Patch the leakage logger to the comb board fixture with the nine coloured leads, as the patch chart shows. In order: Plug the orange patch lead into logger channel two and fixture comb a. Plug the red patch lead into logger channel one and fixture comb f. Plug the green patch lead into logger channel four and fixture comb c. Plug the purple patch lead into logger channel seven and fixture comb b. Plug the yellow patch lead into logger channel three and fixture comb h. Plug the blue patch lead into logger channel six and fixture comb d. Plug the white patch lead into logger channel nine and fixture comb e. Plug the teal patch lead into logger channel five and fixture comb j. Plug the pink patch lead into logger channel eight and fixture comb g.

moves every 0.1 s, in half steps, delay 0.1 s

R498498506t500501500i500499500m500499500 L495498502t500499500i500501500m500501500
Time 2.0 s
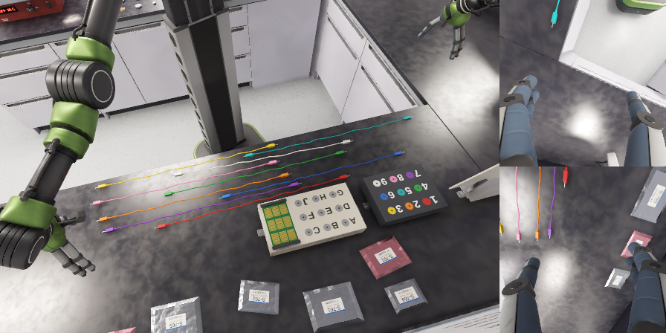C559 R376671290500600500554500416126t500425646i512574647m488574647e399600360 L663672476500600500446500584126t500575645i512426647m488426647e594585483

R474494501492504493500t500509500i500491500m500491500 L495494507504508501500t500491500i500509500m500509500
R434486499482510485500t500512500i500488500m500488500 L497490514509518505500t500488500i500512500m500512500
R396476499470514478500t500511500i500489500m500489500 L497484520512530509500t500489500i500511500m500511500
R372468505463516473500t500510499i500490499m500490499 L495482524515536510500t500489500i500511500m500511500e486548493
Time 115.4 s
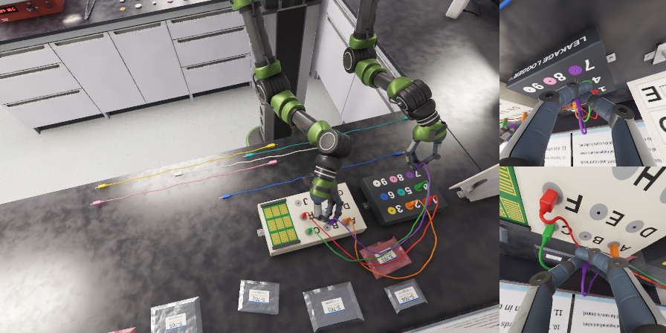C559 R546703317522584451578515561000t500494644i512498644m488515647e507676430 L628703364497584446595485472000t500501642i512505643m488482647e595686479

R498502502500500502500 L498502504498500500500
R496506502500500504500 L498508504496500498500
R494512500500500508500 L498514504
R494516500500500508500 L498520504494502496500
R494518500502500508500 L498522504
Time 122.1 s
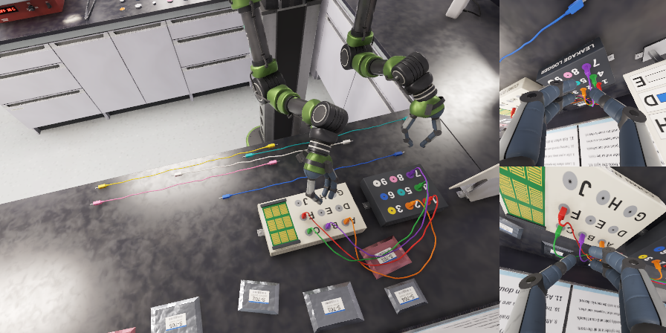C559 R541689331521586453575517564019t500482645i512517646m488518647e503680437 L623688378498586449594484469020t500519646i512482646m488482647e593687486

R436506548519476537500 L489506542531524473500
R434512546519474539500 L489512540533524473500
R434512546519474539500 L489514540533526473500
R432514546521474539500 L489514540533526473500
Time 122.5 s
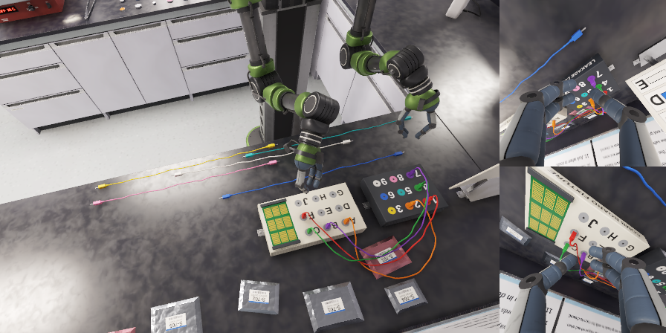C559 R530689339509593464562523575019t500482645i512517646m488518647e500681440 L621688386505593463586478455020t500519646i512482646m488482647e593687486

R432514544521474539500 L487514540533526471500
R434516544521472539500 L487516538533526471500
R434516546521472539500 L487516538533524471500
R434514546519472539500 L489516538533524471500
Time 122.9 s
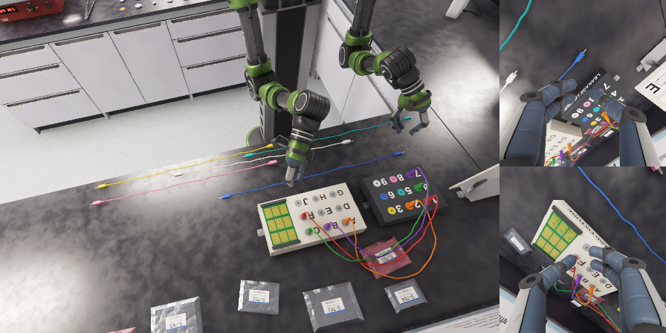C559 R519691346493596474545526586019t500482645i512517646m488518647e497683444 L619691392515597480575475439020t500519646i512482646m488482647e592688487

R434516546519474541500 L489516540533524471500
R434516546519474541500 L489516540533526471500
R434516546521474541500 L487516540535526473500
R434516546521472539500 L489516540535524473500
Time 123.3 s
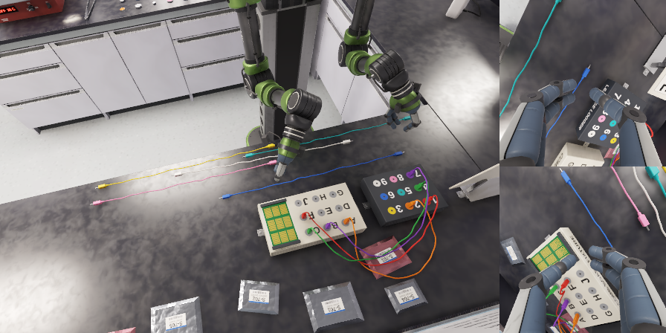C559 R507694354473595483523524594019t500482645i512517646m488518647e493686451 L617694399531595496560478423020t500519646i512482646m488482647e591688490

R436516546521472539500 L487516538533524473500
R436518546519472539500 L489516538533524471500
R434516546519474539500 L487518540533526471500
R434516546519474539500 L487518540533526471500
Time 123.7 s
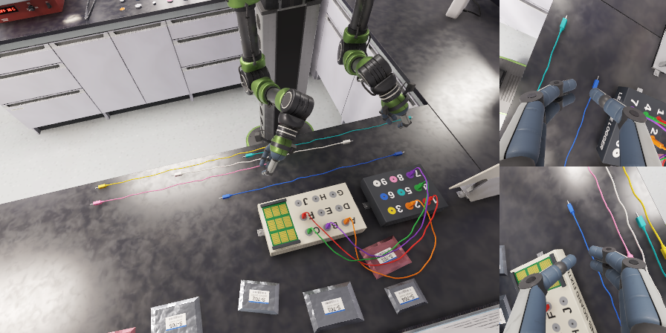C559 R496697361455588487503516599019t500482645i512517646m488518647e489687459 L616697405545589509546485412020t500519646i512482646m488482647e590688494

R434516546521474539500 L489518540533526473500
R434518548521474539500 L489518540533524473500
R434518548521472541500 L489518542533524473500
R434518548519472541500 L489518542533524471500
